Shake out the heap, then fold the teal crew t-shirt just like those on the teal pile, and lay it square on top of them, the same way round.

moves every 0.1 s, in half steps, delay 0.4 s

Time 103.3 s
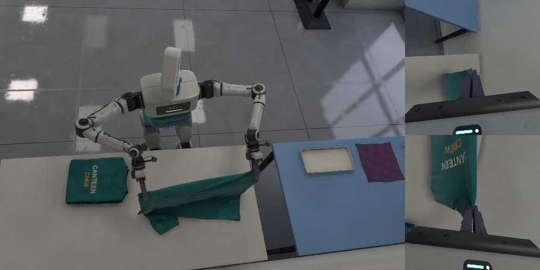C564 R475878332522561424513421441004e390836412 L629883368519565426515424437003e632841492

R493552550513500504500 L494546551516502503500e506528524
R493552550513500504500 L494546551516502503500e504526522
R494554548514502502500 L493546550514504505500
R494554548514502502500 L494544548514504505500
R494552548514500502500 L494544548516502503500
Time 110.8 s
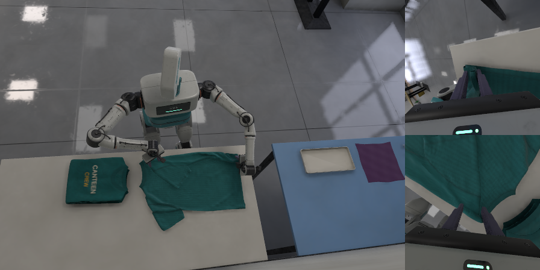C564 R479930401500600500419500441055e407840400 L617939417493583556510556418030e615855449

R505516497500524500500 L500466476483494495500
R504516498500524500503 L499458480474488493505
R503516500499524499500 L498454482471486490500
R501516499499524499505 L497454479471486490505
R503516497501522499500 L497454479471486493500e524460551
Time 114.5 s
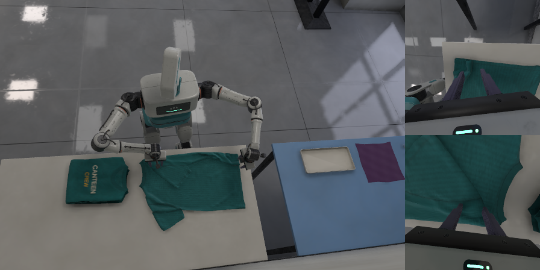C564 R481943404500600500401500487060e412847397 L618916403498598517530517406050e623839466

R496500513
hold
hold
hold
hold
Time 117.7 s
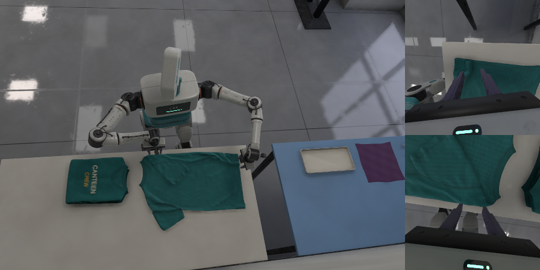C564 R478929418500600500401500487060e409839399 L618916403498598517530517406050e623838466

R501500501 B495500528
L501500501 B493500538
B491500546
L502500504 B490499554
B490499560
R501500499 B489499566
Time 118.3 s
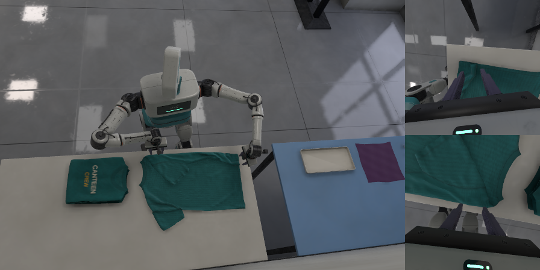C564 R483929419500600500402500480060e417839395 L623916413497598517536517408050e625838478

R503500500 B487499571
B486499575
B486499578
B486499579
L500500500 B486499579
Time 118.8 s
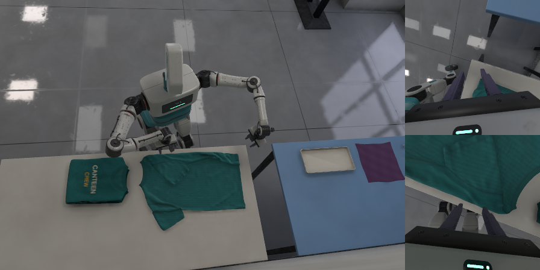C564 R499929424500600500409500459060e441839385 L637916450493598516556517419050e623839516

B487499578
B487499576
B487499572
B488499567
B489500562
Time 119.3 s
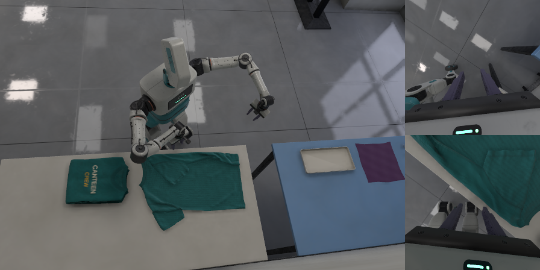C564 R517929436500600500425500434060e474839381 L641916502489599513577517439050e608839561

B490500555
B492500548
R499500499 B493499539
L500500497 B495499530
B496500521
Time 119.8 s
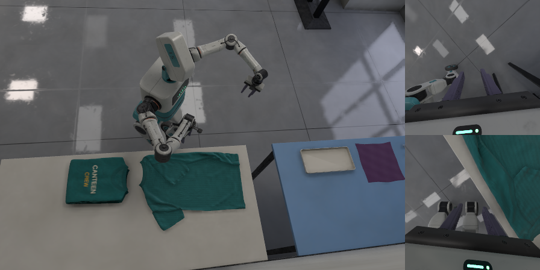C564 R530929450500600500445500416060e501839385 L632916546486599509591517461050e586839593

L501500499 B498500512
R500500500 L503500497 B502500504
B513500500
B528500499
B542500500
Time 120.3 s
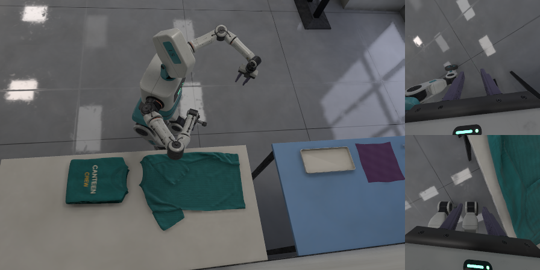C564 R534929457500600500456500410060e512839389 L624916565485599508595517472050e574839604

B552500500
B556500500
B555500500
B549500500
B539500500
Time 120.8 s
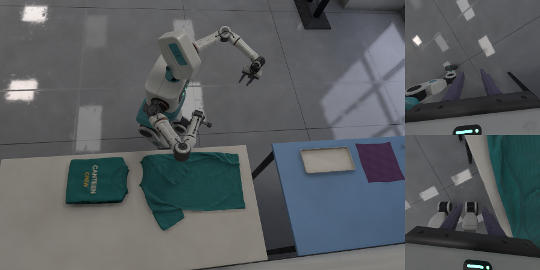C564 R547929453500600500456500410060e528839383 L637916560485599508595517473050e591838598

B526500500
B511500500
R497498500 B501500496
B499500489
B501500481
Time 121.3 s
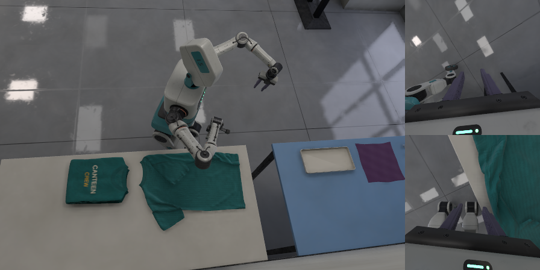C564 R573929444500600500456500410060e551839376 L663916552484598508595517473050e614839590

B503500473
B505500466
R499500499 B506500458
L501500499 B506500451
L500500497 B506500445
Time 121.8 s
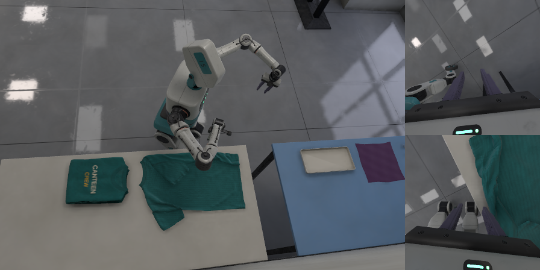C564 R572929442500600500452500412060e545839374 L666916545485598508593517469050e620839585

B507500440
B507499435
L501500499 B508499430
B508499426
B509500423
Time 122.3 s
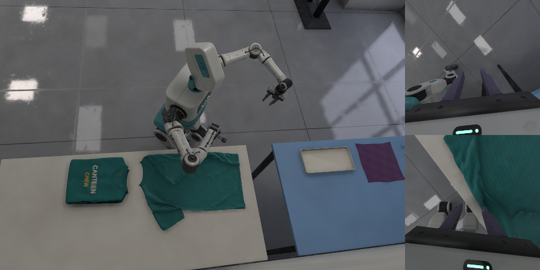C564 R563929432500600500437500422060e523839370 L674916516487598511586517452050e637839562

R497500500 B509500421
B509499419
B509499419
R500500500 L499500499 B509499419
B509500420
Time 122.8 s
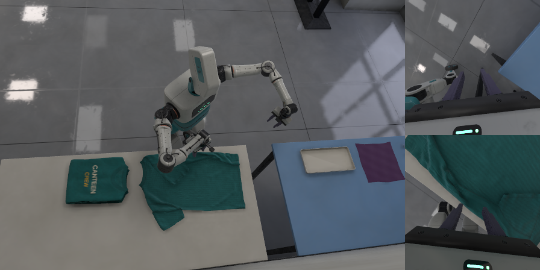C564 R546929420500600500418500443060e489839372 L677916470490598515569517430050e654838523

B509500422
B508499425
B508499429
B507499433
L501500501 B507500438
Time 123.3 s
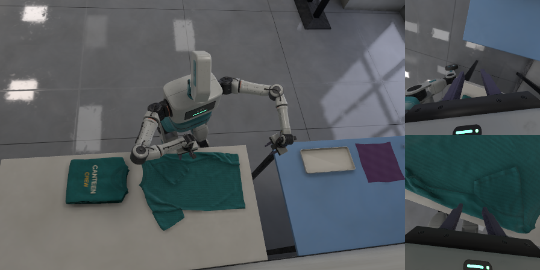C564 R524929413500600500404500471060e455839384 L664916420495598517545517412050e659839478

B506500443
B506500449
B505500456
R501500499 B504500463
L501500501 B503500470
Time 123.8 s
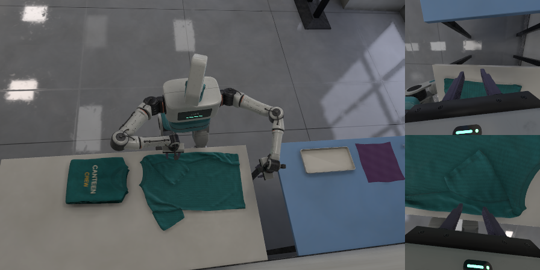C564 R504929413500600500400501497060e432839402 L642916383500598518520517404050e652839442

B503500478
L501500501 B502500487
L503500500 B501500495
hold
hold
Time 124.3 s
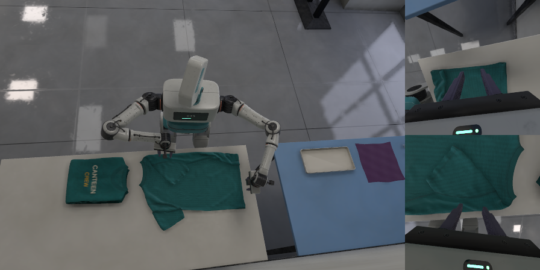C564 R494929414500600500401500512060e421839413 L625916365502598517506517402050e645839424

hold
hold
R504498463493494499500 L498504496
R507496426486486498497 L498508490
R508496413484484497500 L495508488
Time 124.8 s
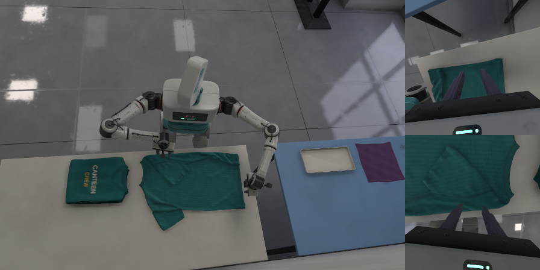C564 R493929415500600500401500513060e421839414 L624916363503598517504517402050e645839423

R508496413483484498500 L497508489
R510494415483484498500e507496495 L497508489
R510494415483484498500e507496495 L498508487
R508494413481484497500e503502497 L497508489
R508494416481484497497e504504496 L497510489
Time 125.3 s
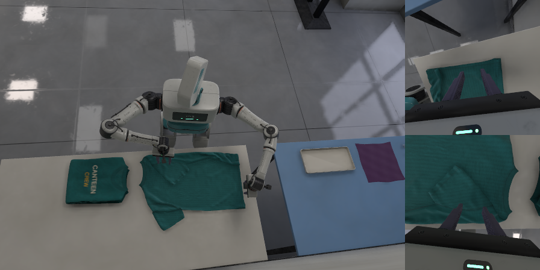C564 R495928397503599489400503502058e421840414 L623918361503598517504517402050e643839421

R508494416483484498500e505504494 L497510489
R510494415483484498500e507506493 L497508489
R510494415481484497500e505508494 L497508489
R511494416481484497500e507510493 L497508489
R511494416483484498500e512508489 L497508489
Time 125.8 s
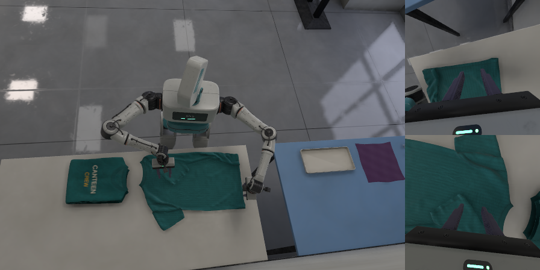C564 R497926373508596475401504485054e423840412 L622920358503598517504517402050e641841418

R511492416484484497497 L497508489
R508492416484484497500 L497508489
R508494416481484497496 L497508489
R511496416481484497500 L498510487
R514502419483486498500e518516486 L499514483
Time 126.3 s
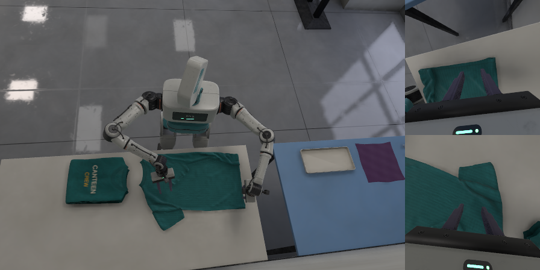C564 R500925350515591462405503469054e426843409 L621922355503598517504517402050e638842415

R513508420487490496500e527516482 L502518477494496500500
R513518423488492495500e533522478 L503524473487494502500
R513522423490494496500 L505528470485492502500
R513526426491494495500 L508530467483492501500
R514528424491494495500 L509530466483492501500
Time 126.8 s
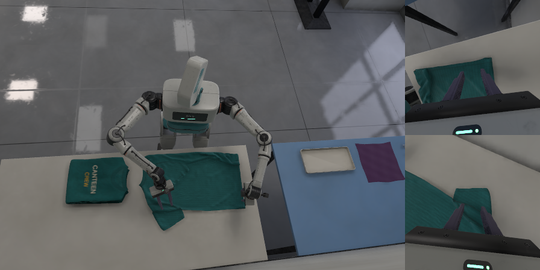C564 R503925327523585452410500456050e431848405 L621926350502599516505516401050e635845412

R515528430491496495500 L507526468486494501500
R511518458 L503516481492496500500
R502506486 L500506494
hold
hold
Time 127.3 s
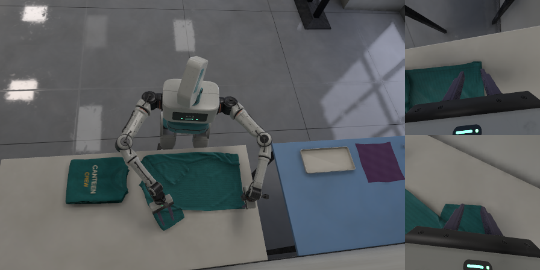C564 R507932306530580447413500451050e443859399 L623934342500600502512501401050e636848412

hold
hold
R501512501 L501512501
R503524503 L504524504499500501497
R504532504500498500500 L506530505
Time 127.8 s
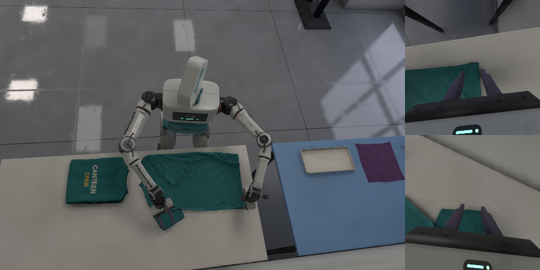C564 R508933304530579446413500451050e444860399 L623935341500600500513500401050e636849413

R504530504 L505530507
R504528504 L503530505
R503528503e506508500 L503528505
R501518501499500501500e508498497 L503518503
Re504496498
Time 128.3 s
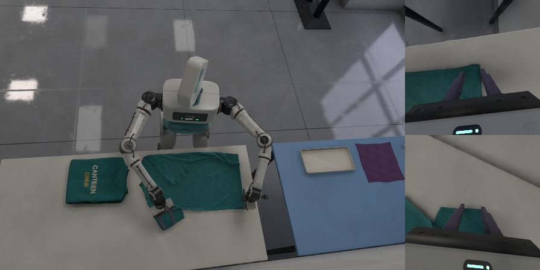C564 R508938305531579447413500450050e445863399 L624940342500600500513500401050e638851413

L500498500500500500497
hold
hold
hold
hold
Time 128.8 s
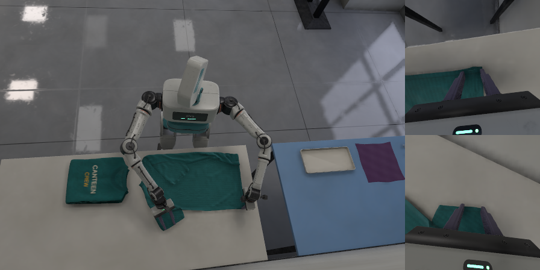C564 R509942306530579446413499450050e446864399 L624944343500600500513500401044e638853413

hold
L500502500500500500503
R501504499 L500504500
R503506497 L500506500
R504506496 L500506500
R501506496500500500490 L499508501500500500495
R501508496500500500490 L499508504500500500490
R503510497500500500490 L500508506500500500490
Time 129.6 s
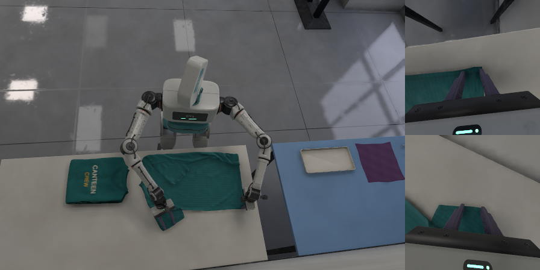C564 R509943305530579446413499450050e446864398 L624945343500600500513500401044e638853413

L500508506500500500490
R500510500501500501490 L500508503500500500490
R500512500 L500508506501500501490
R501512499501500501490 L499510507501500501490
L500510506
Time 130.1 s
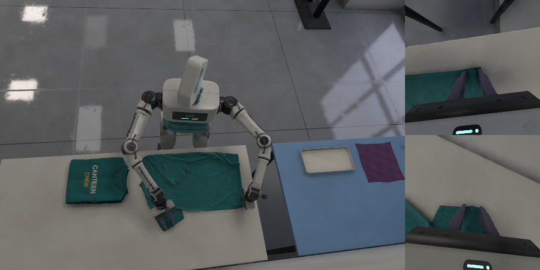C564 R509943304531578445413500450040e447865398 L624945344500600499513499401036e638853413

R499512501503500500490 L502508504500500500490
R499512501503500500490 L500510506
R499512501501500501490 L500510506500500500492
R500512500 L502508507
R500514500501500501495 L502508507501500499497
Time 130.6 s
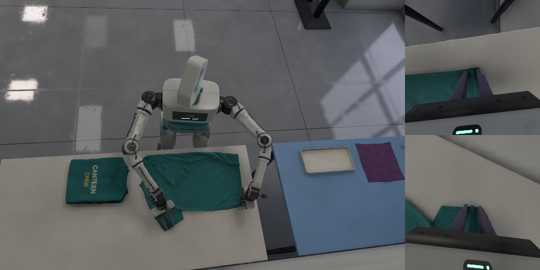C564 R510943304531578446413500450021e448865398 L624945345499600500513500401017e639853414

hold
L500510506
L500510508
hold
hold
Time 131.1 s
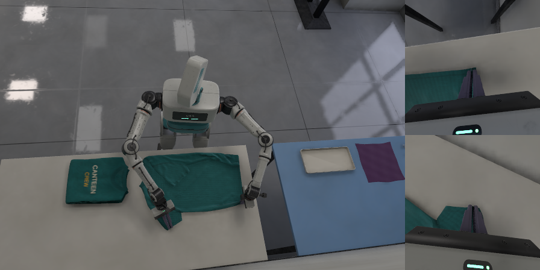C564 R510943304531578445413500450005e448866398 L624945346500600499513499401004e640852415

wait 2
R497488516501504501500 L502502504497498500500
R493462529500508500500 L503494505493498499500
R495440530496508499500 L505486507490500499500
R493438532497508497500 L502482504487500499500
R495440530499508499500 L502482504489500498500
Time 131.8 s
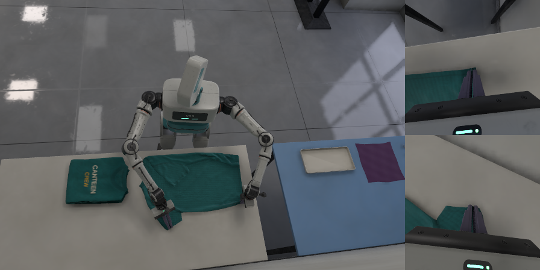C564 R510943304531578446413500451005e446864398 L623945346500600499513499401004e641851416

R495442530499508499500e475456513 L502482504490500499500
R495444533499508499500e473462516 L503482505490500499500
R493448537499508499500e470468519 L502482507490500499500
R494454543500510500500 L499482510489500498500
R496460550501512501500 L499484516487500499500
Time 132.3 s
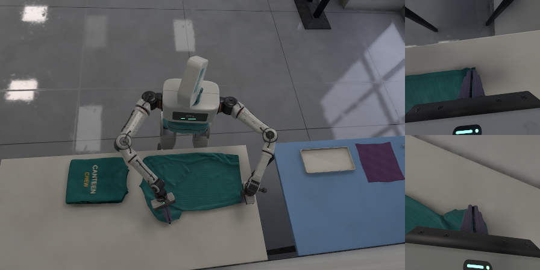C564 R508927313527576441409500458005e437852402 L624941348501599489513489401004e647848423

R497464554504512501500 L499484516487500499500
R497468557504512501500 L500484518487500499500
R495470557504512501500e488472513 L498484520486500498500e526508543
R496470558504510501500e491470513 L498484520487500496500e523514540
R496470558504510501500e494470513 L500484518489500498500
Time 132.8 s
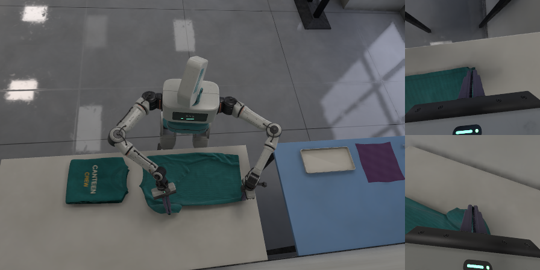C564 R506914325522576438406500467005e430844406 L624936351502597478513478403004e653846431

R497470557504512501500e496474510 L500484518487500499500
R497468557504512501500 L498482520487500499500
R497470554504512501500 L500484518487500499500
R496484534 L499492510
R499496510501502501500 L500498503
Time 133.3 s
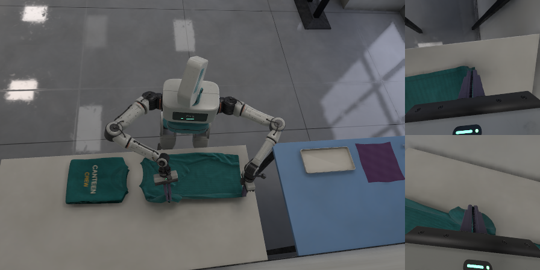C564 R505905341514578439403500477005e427837410 L624931356504594466512465407004e660848442

hold
hold
hold
hold
R500500500 L500500500499500499500
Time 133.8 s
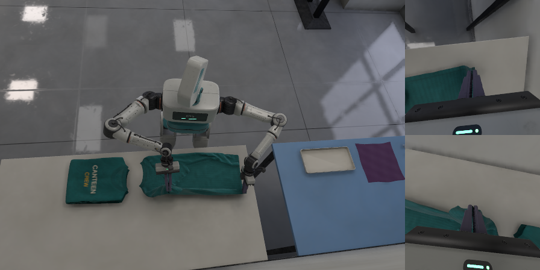C564 R504900350509579440401500484005e427834411 L624928359505591459512459410004e662850447

hold
hold
hold
hold
hold
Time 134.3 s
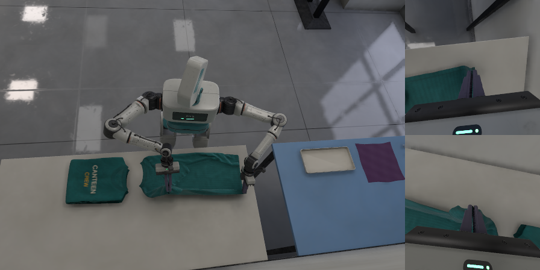C564 R504900350509579440401499484005e427834411 L624928359505591459512458410004e662850447

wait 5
Le503520503
Le503528503
Le503528503
L500500500e504528504
Le501530501
Re500500500 Le500528503
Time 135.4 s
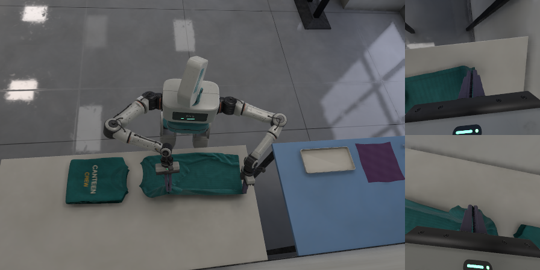C564 R504900350509579440401500484005e427834411 L624928359505591459512458410004e662853448

Re500500500 Le500530503
Le499524501
Le499522501
Le497526500
Le497532503
